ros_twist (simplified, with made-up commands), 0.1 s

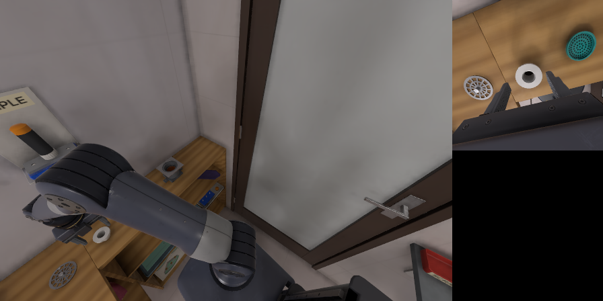R 495 310 67, 0 0 -100, 14 -99 0, 73. Base. Camera -1 96 700, 50 -51 -70, -71 -70 0

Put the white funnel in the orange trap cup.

twist: {linear: {x: -0.001, y: -0.011, z: -0.067}, angular: {x: 0.00, y: 0.00, z: 0.00}}
gripper: {position: 0.073}
cmd_vel: {linear: {x: 0.000, y: 0.000}, angular: {z: 0.00}}
